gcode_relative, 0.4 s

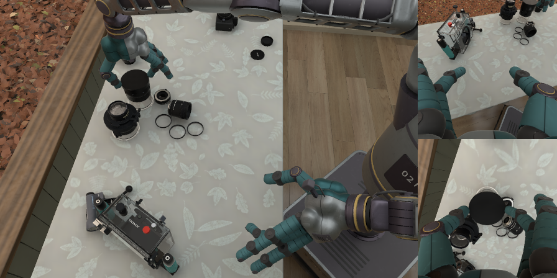R 577 -900 887, -2 -8 -100, -97 25 0, 100, tips 0 -66 232, 37 133 229, 0 62 234, -37 125 232. L 560 -226 944, 39 -71 -58, -87 -48 0, 125, tips 0 78 232, 37 -164 207, 0 -75 235, -37 -164 207. Camera 877 -60 1803, -32 -42 -85, -79 62 -1

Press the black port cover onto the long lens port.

T1 G91 G1 X-0.4 Y0.7 Z-8.5 A0.0 B0.0 C0.0 S84.8
T2 G91 G1 X0.0 Y0.1 Z0.0 A0.0 B0.0 C0.0 S125.2
